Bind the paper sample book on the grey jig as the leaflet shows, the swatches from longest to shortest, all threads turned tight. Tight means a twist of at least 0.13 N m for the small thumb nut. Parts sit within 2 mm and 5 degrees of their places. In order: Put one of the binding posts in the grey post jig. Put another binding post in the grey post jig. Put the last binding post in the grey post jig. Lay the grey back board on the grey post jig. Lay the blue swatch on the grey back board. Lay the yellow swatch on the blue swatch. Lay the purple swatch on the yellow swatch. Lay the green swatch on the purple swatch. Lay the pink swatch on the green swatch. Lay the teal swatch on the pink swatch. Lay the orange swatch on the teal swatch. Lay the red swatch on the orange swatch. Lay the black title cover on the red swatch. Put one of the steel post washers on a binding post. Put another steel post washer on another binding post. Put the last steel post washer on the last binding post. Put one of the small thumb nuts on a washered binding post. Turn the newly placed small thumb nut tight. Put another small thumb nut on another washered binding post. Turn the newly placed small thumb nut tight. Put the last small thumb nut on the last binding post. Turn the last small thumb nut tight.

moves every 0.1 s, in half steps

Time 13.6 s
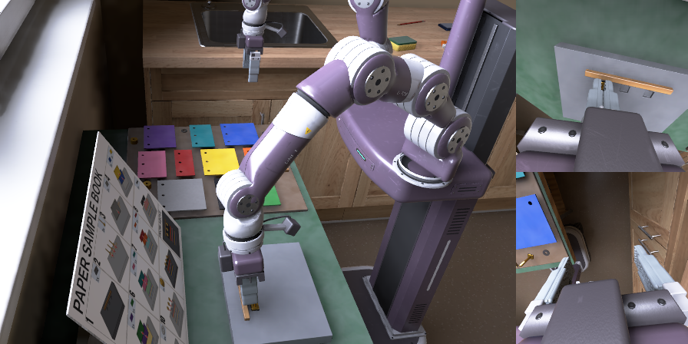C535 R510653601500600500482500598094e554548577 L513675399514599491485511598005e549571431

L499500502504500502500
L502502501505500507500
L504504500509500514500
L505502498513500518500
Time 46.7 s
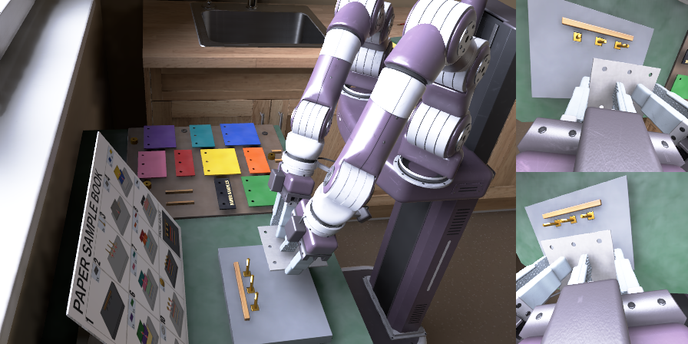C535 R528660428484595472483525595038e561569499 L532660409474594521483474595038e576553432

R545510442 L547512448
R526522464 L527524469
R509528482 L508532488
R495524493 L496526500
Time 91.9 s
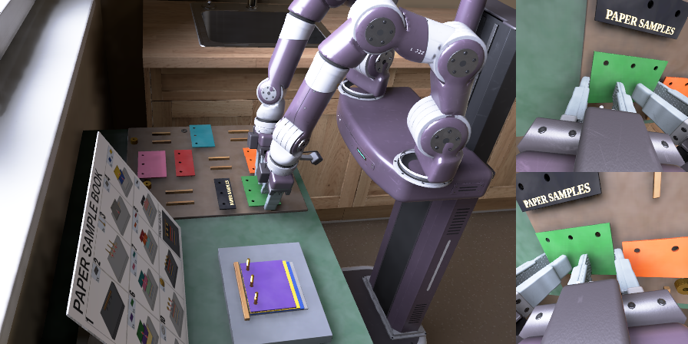C535 R520681500497596473483526595038e549564533 L525682481489596524483474595038e561564466

R502490496 L501490503
R503476490 L504476497
R506464480 L505464487
R510464454 L509466460
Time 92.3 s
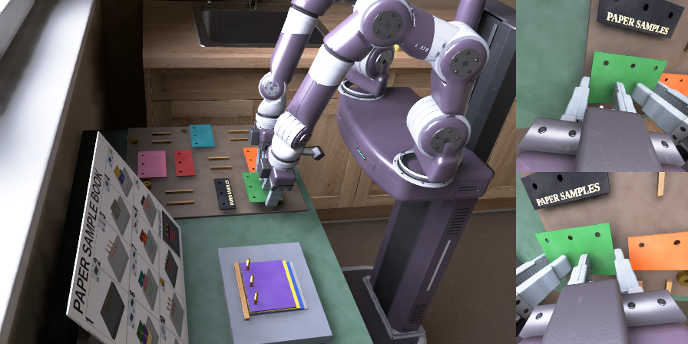C535 R521676498497596473483526595038e550561532 L525677478489596524483474595038e563560465

R514470424 L515472431
R518476404 L519480411
R521480394 L522484401
R521482389 L521486398
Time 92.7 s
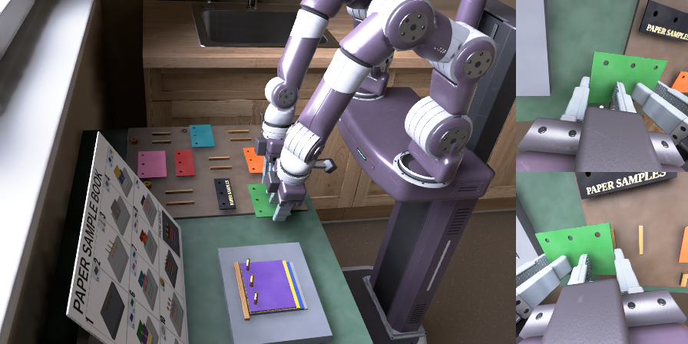C535 R524672478497597474483525595038e553559522 L529673459489596525483473595038e568557455

R521482389 L521486398
R523482390 L523486399
R523482390 L523486399
R522482388 L524486397497500501500
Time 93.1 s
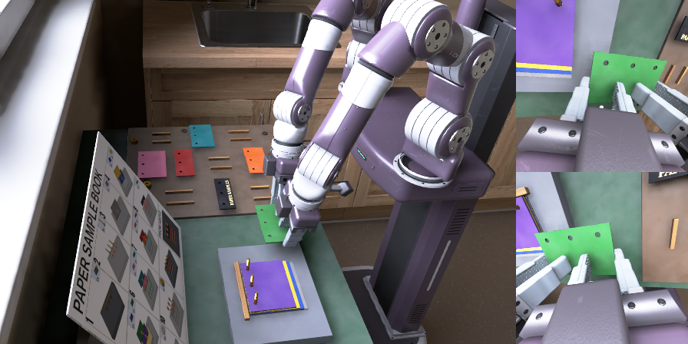C535 R529669455497597475483525595038e556562510 L533670436489596525483473595038e572556444

R523482386 L524488397
R522482388 L524488397
R520482391 L522486401
R517484401 L518488413
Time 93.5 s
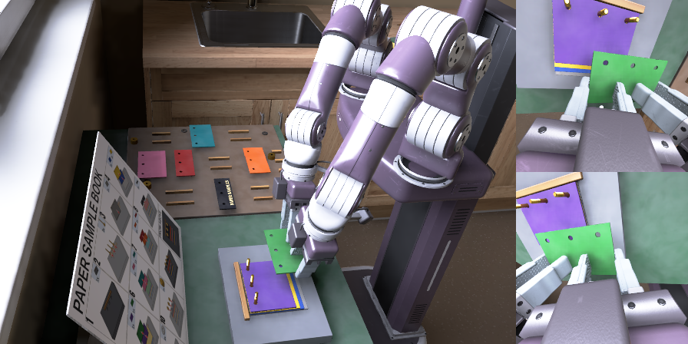C535 R533666432497597475483524595038e559570499 L537667413488596524483474595038e575558433

R513486414 L513492426
R502494445 L503498454
R491500470 L494502481
R489500487 L490502497
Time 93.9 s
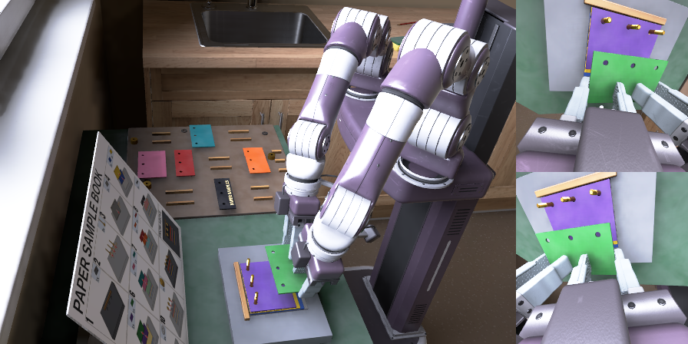C535 R532666422498597474483525595038e559577493 L537667403488596524483474595038e574561427

R492498494 L493502505
R497498494
L501500507
hold
hold
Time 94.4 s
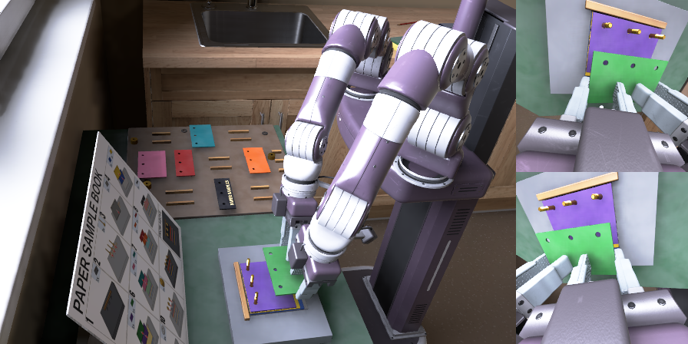C535 R532667422497597474483525595038e559579493 L536668403488597523483475595038e574561426

R490496497 L492500507
R480496494 L481500506
R469498491 L470502502
R463498490 L464502500
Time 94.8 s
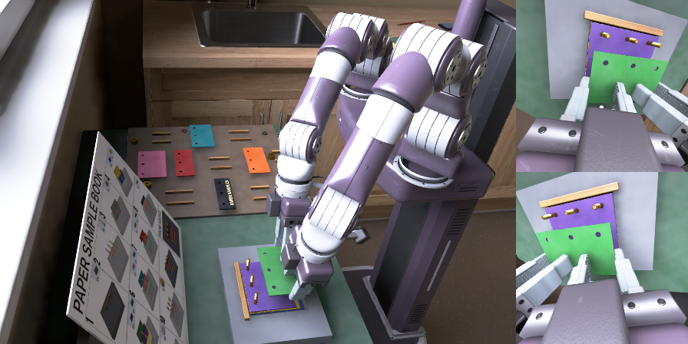C535 R528667421498597474483525595038e557581492 L532668402489597523483475595038e571563426

R464500491497500501500 L468502501
R472502492 L475502505
R483502494 L486504506
R491500495 L493506505
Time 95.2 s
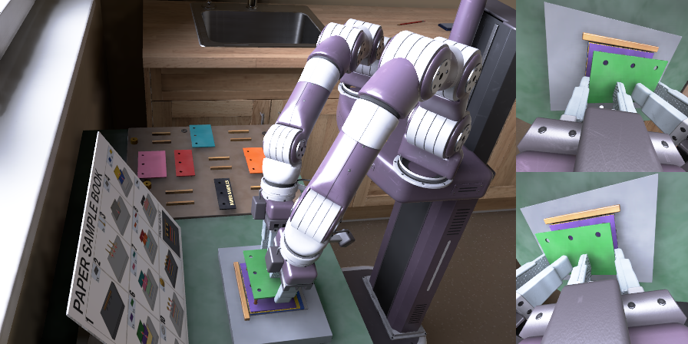C535 R522668420498597474483525595038e553586492 L526669401489597523483475595039e568565425

R496502495 L496506507
R497504496 L498506508
R499502497 L500506509
R499500497 L503506508
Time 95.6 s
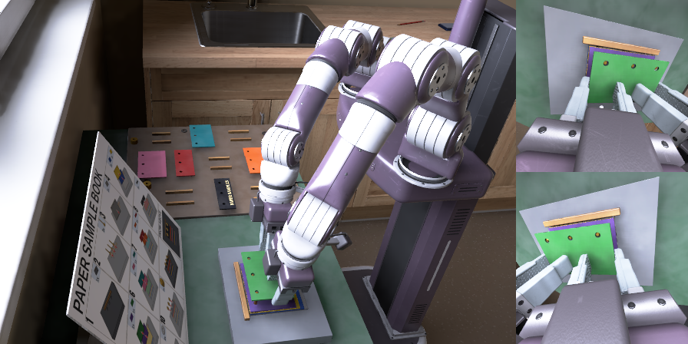C535 R521669420497597474483525595038e553587491 L525670401488597523483475595038e567567424

L503502508
hold
hold
R502502496 L503504508
R502508496 L503512508
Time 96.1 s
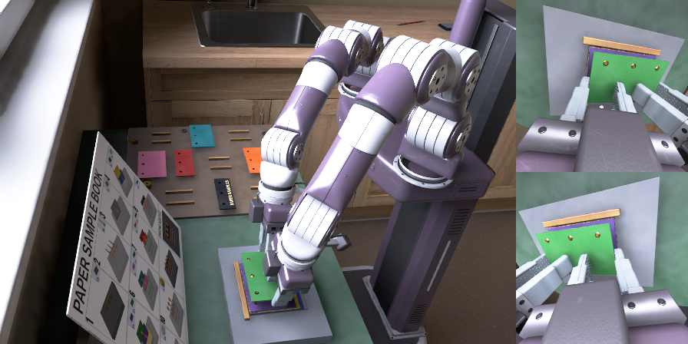C535 R521670420497597474483525595038e553587491 L525671401488597523483475595038e567567424

R499516497 L503518508
R499518497 L503520508
R501514498 L503516508
R501506498 L503510508
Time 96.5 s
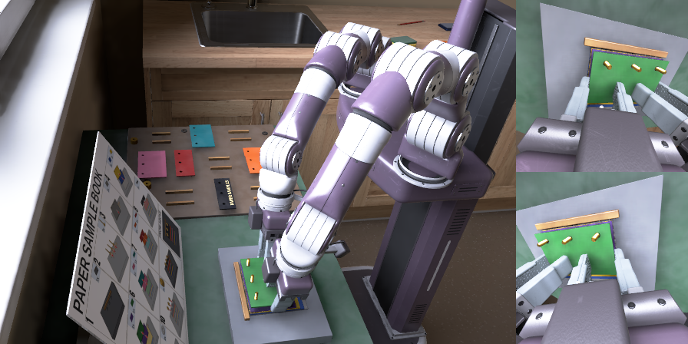C535 R521674420497597474483525595038e553590491 L525675401488597523483475595038e566569423

hold
hold
hold
R500496500 L502500505
R498496504 L504500502
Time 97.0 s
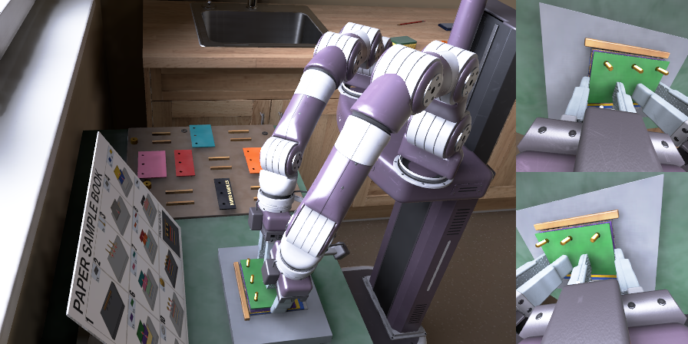C535 R521675420497596474483525595037e552590491 L525676401488597524483475595037e565570422

R498496508 L504498497
R499492511 L505494496
R500482513 L504484493
R500470513 L504470493
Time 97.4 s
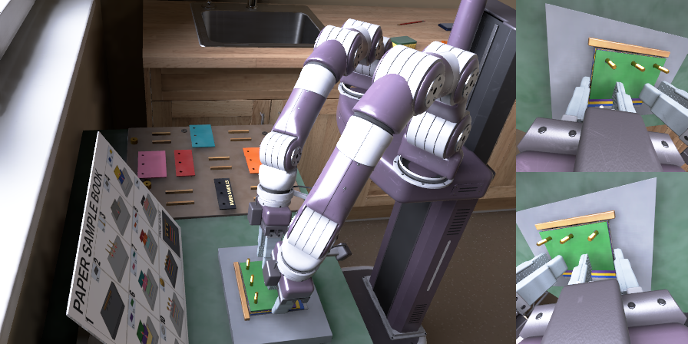C535 R520672422497596473483526595037e552587492 L526674399489596524483474595037e566570422

R499452511 L502450496
R496438512 L498436504
R484444526 L487444520499500502500
R471460543501500503500 L470460541
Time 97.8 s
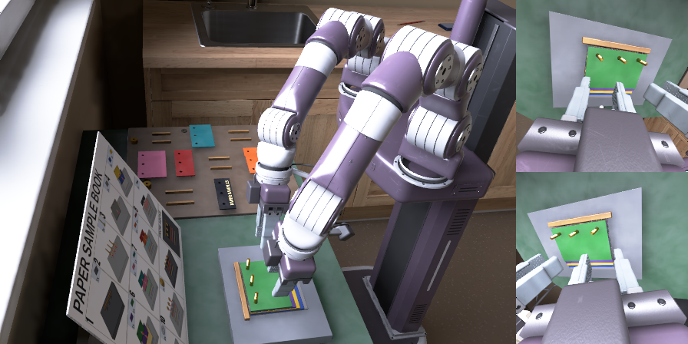C535 R518661426497596473483526595037e552579495 L523663402488596524483475595037e568563425

R454482564 L452480563501500503500
R444500579500502504500 L442500578500498504500
R437508587500502504500 L438508585499498506500
R436510589500502504500 L436510589
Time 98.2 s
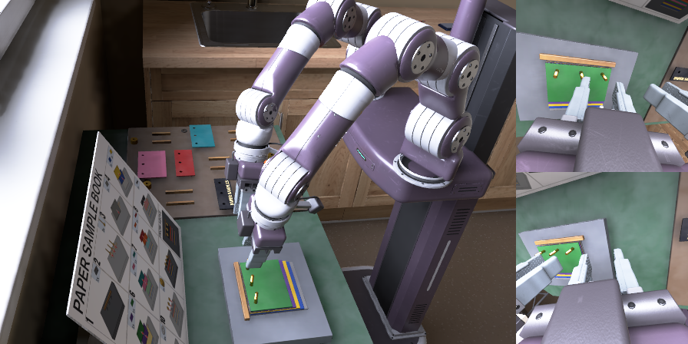C535 R505661442494596472483526595037e548572504 L511663418485596523483475595037e564562434

R436510589499502506500 L436510589501498507500
R434510588 L434510588501498507500
R436512589500500504500 L434510589501498507500
R433512591501502507500 L432510593
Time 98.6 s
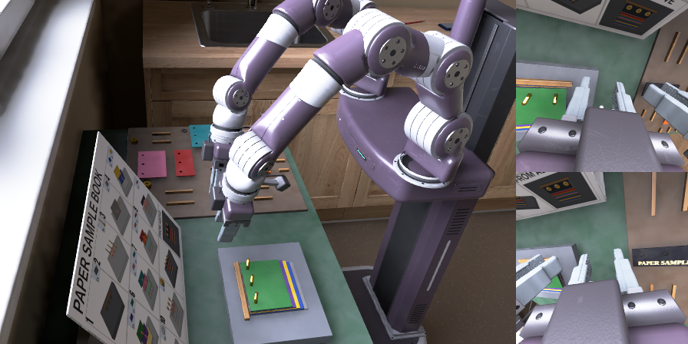C535 R491664461490595471482527595037e540569514 L497666437482596522483474595037e557564442

R434510589 L434510589499498506500
R436510589500502504500 L434510588501498507500
R436512589499502506500 L434510588501500507500
R437512587 L434510588501500507500
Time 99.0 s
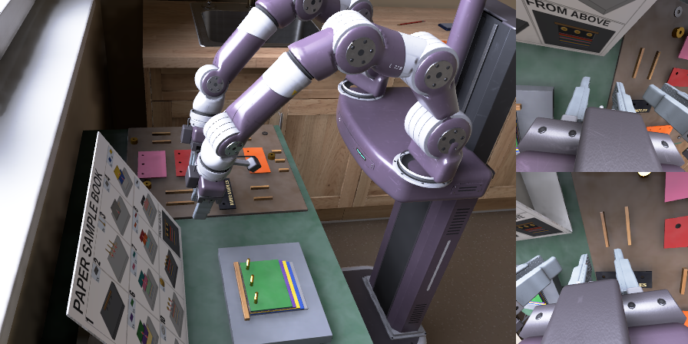C535 R477667480486595471483527595037e533570524 L483668455478595522483474595037e549568452

R435510586500502504500 L434510588501498507500
R437510587501502507500 L434510588500498509500
R437510587501502507500 L434510588
R437510587499502506500 L434510588499498506500
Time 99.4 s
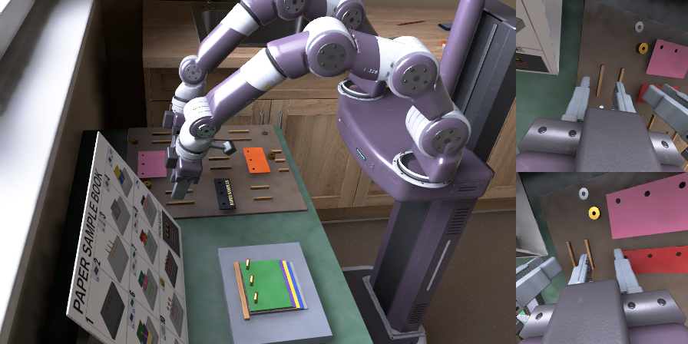C535 R463669499482594471483526595037e526573533 L468671474475594521483474595037e541574462

R435512586500502504500 L435510586499498506500
R436512584502502505500 L436510584501498507500
R439510583499502506500 L437510582501500507500
R444508574499502506500 L443508576501500507500
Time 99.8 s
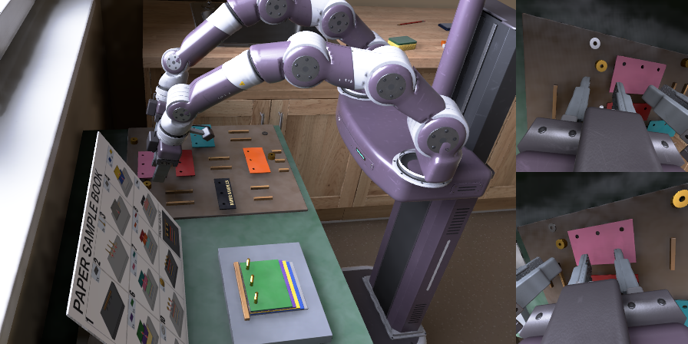C535 R449672517479593470483527595037e519580543 L455673492471594520483475595037e534585472

R457506557 L456506558
R474504536501500503500 L473504535500498504500
R490500515 L488500514
R501498503 L500498504
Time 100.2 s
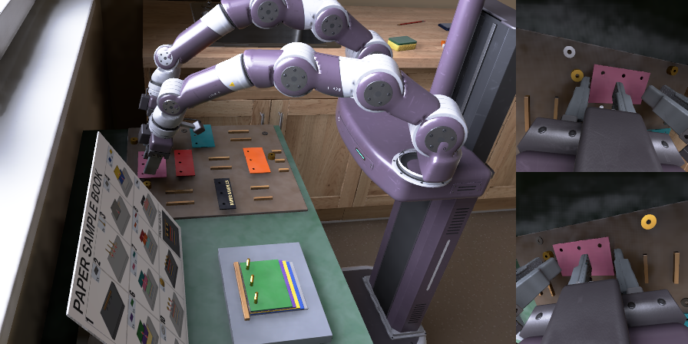C535 R444673524478593470482526595037e516584548 L449674499469593519483475595037e531593477

hold
hold
L501500498
hold
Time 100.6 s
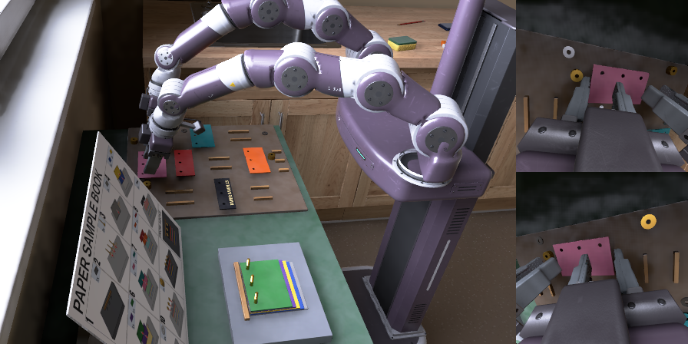C535 R444673524478593470482526595037e516584548 L449674499469593519483474595037e531593477

hold
R504496497
hold
hold
hold
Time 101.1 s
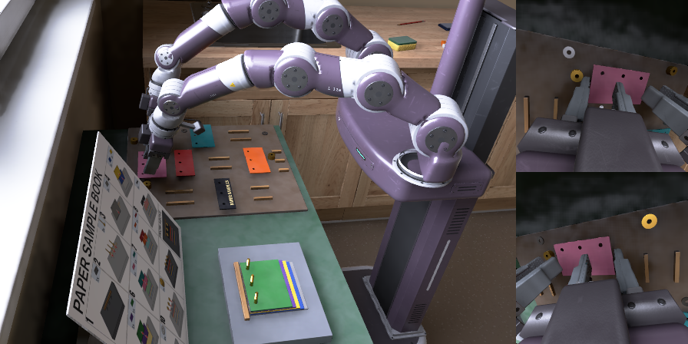C535 R444673523478593470483526595037e516584548 L449674499469593520483474595037e531593477

R502506496 L502504501
R501514494 L501512503502500501500
R502522492499502502500 L500522504
R503526490 L502528505
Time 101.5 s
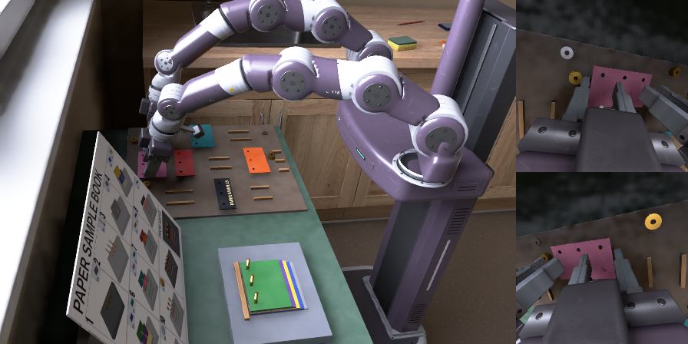C535 R444677522477593470483527595037e516586548 L449678499469593520483474595037e530595477

R505524491 L502526505
R503516495502500501500 L502518505
R503506495 L502508505
R503500495 L503500504
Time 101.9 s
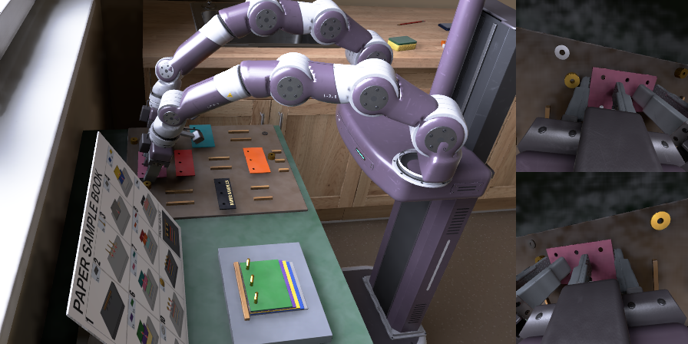C535 R444680521477593471483526595037e515588546 L449682501469593520483474595037e529599478

R503498495 L503498504
R503498495
R503494495 L501494503
R504490493 L503488504
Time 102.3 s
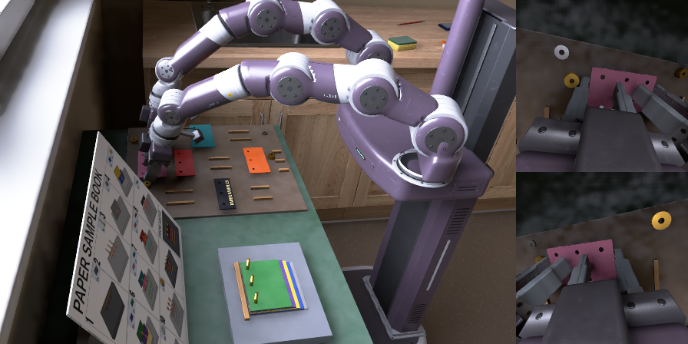C535 R444680521477593471483525595038e515588546 L449681501469593520483474595038e529599478

R507476490 L507476499
R515464483 L514464489
R535462459 L533462467
R555468436 L553470444
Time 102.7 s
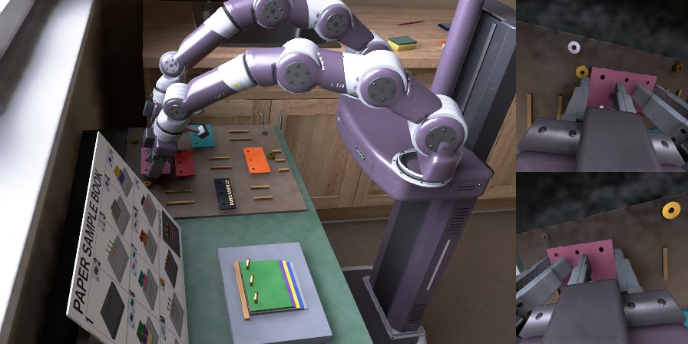C535 R449674515476593471483525595038e518582544 L453675496468593519483474595038e532591476

R568476420 L566476428
R571480415 L571482424
R574484412e532462451 L574484421e519472476
R577484412e516480470 L575484420e543452457
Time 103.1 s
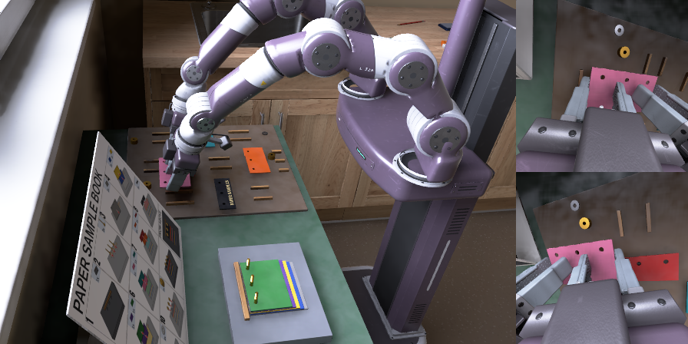C535 R463670498476593472483525595038e526573535 L468671479469593520483474595038e541577467

R577484412e538472452 L575484420e523472473
R577484412e521488473 L574486421e542460458
R575484411 L574484421
R578484410 L577486420
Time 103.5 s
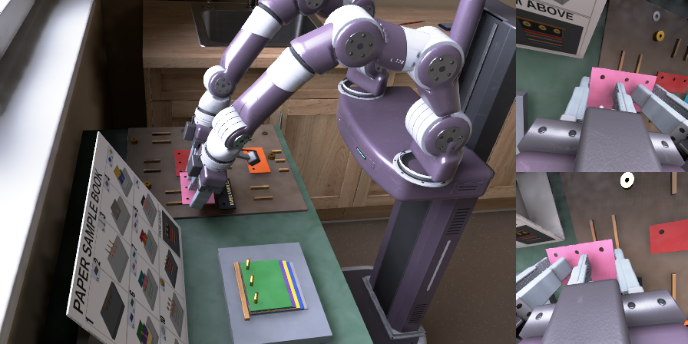C535 R479668480476593472484525595038e535567525 L483668461468593520483474595038e550567458

R578482410 L577486420
R574482412 L573486423
R574482412 L573486423
R575482411 L576488422
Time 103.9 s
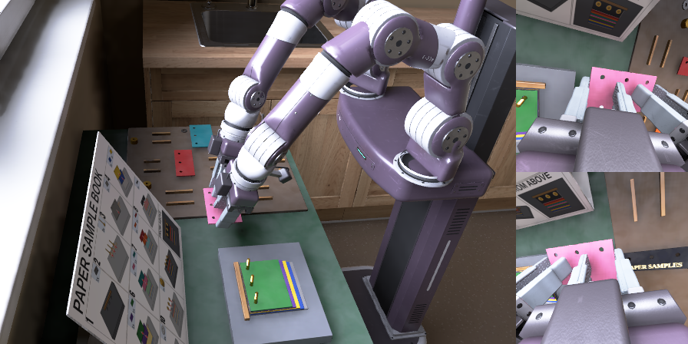C535 R494664462476593472484525596038e544565516 L499665443468593520483474595038e561562449

R576482409 L576488422
R574484412 L575486424
R575484411 L575486424
R578482410 L576488422498500499500
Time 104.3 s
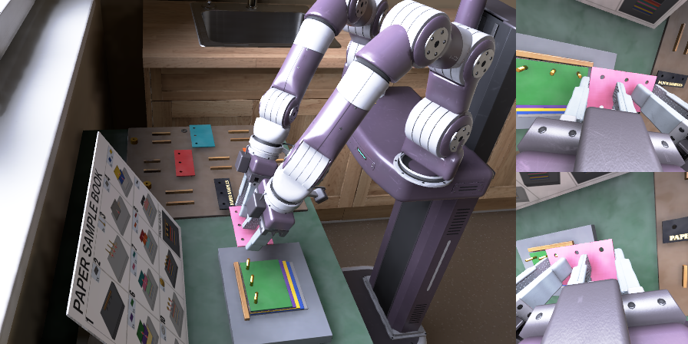C535 R510662444476593472484524596038e553565507 L514662425468592520483474595038e571559442

R575482411 L575488424
R574482414 L573488428
R573486416 L572492429
R565494421 L566498437
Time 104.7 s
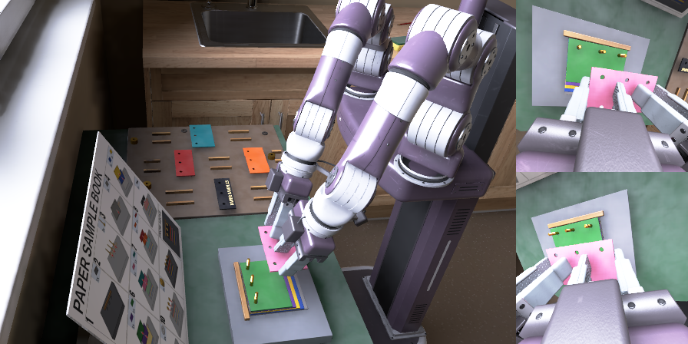C535 R525659427476593473484524596038e561569498 L529660408467593519483475595038e579557435

R545510442 L544516458
R522524466 L522530480
R502524483 L502530496
R489516490 L491522504
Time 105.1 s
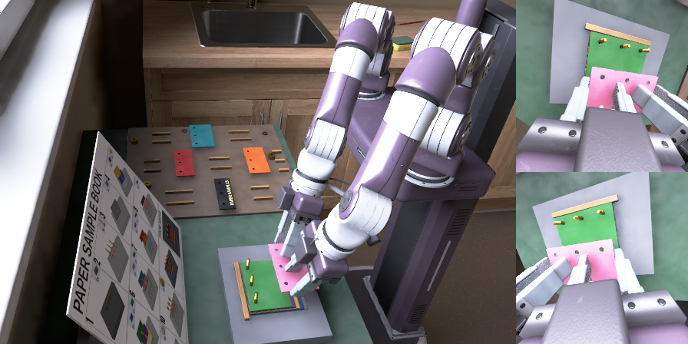C535 R528664421477593472484524596038e564575493 L532666402468593519483475595038e580561430

R488508494 L489512508
R492502494 L492504507
hold
hold
L502500510
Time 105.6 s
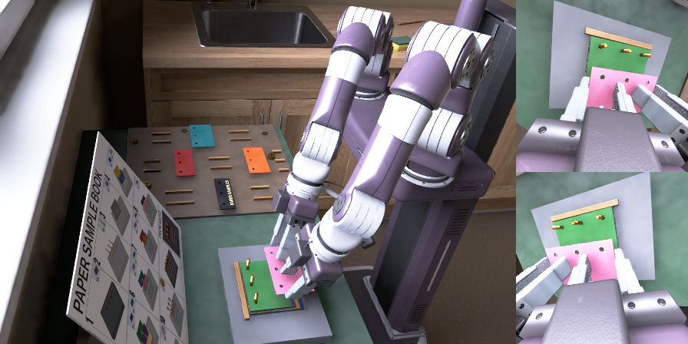C535 R526666421477593472484525596038e562577493 L530667402468593518483475595039e578562429

hold
R498494495 L500502509
R490496493 L492502507
R482498491 L481502506
R470498489 L469502504
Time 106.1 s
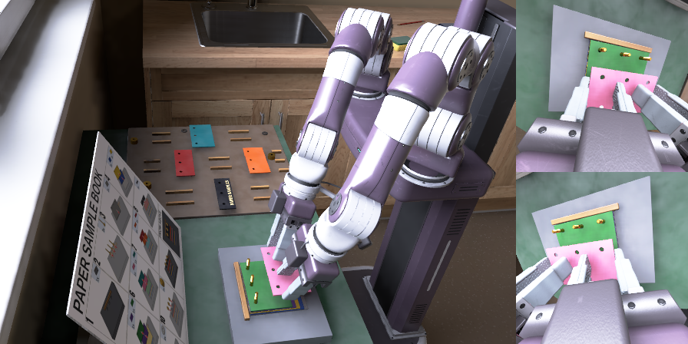C535 R524666421477593472483524596038e561578492 L528667402468593518483475595039e577563429

R461498489 L462504503
R463500490 L465506502
R470500489 L471506503
R482500491 L484504505503500499500
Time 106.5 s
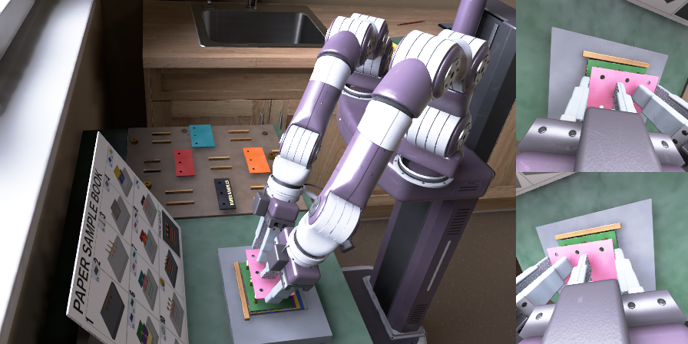C535 R516667419477593472483524596038e557582492 L521668400468593518483475595038e572566427

R492500494 L494504508
R497500494 L497506510
R498502495 L497506510
R498502495 L500506509
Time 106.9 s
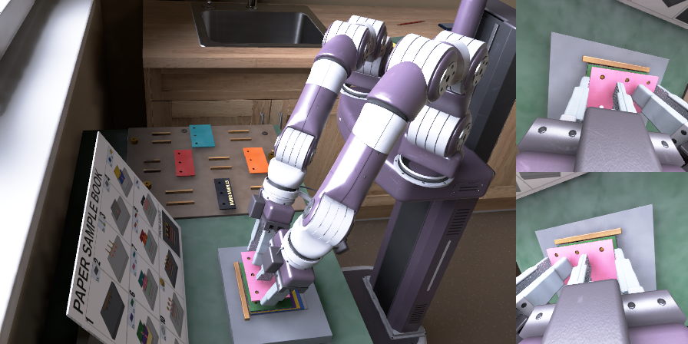C535 R515668419477593472484524596038e556584491 L519669400469593518482475595039e571567426

R501500494 L502506510
R503498495
hold
hold
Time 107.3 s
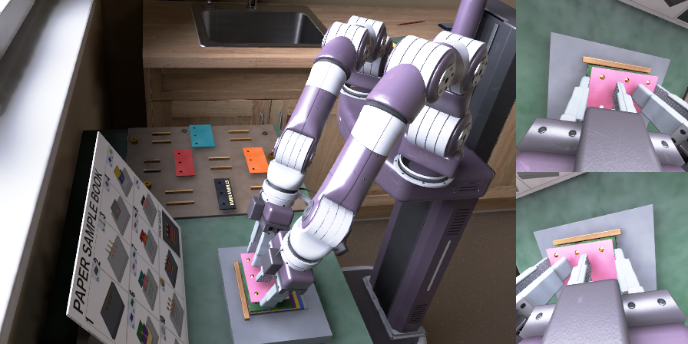C535 R515669419477593472484524596038e556585491 L519670400469593518483476595039e571567426

R503500495 L502506510
R501506494 L502512510
R501512494 L502516510
R502514496 L502518510
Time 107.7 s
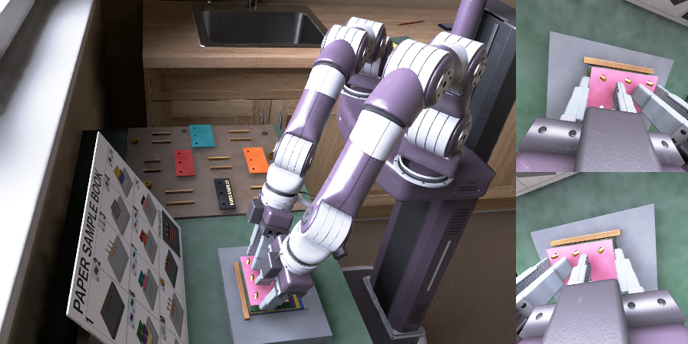C535 R515672419477593472484524596039e556586491 L519673400469593518482475595039e570569425

R502510496 L503516511
R503504495 L503510511
R503500495 L502504510
hold
